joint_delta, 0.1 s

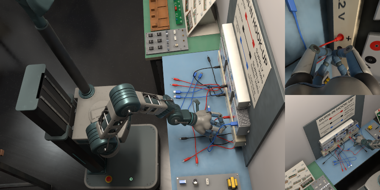R joints 76 -98 28 123 20 -21 66, 622 -65 88, 81 -1 -59, 41 -71 57, 6, tips 0 -15 154, 9 0 152, 0 10 152, -12 0 153. Torso joints 527. Base. Camera 469 -580 1377, -15 48 -87, 99 3 -16

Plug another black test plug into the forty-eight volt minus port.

R489510494489497535503494t500508496i490500495m500489495r513500493
